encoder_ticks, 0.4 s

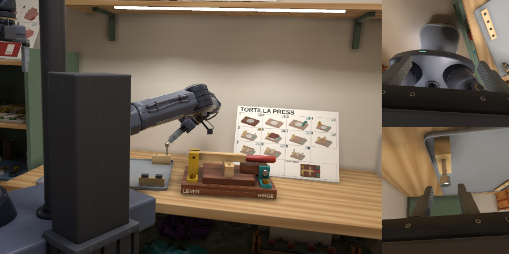R joints -70 -59 -107 47 -20 92 76, 223 -705 118, 57 42 -70, -59 81 0, 40. L joints -60 23 -6 75 -9 98 55, 304 -53 404, 0 0 -100, 0 -100 0, 110. Torso joints 579. Base. Camera -739 433 436, 59 -78 -17, -79 -61 4
1247,1381,828,2581,1817,3093,2914,40,1363,2308,1985,2904,1942,3169,2671,110,579,0,0,2048

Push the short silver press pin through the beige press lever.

1250,1371,825,2633,1813,3040,2924,40,1363,2308,1985,2904,1942,3169,2671,110,579,0,0,2048
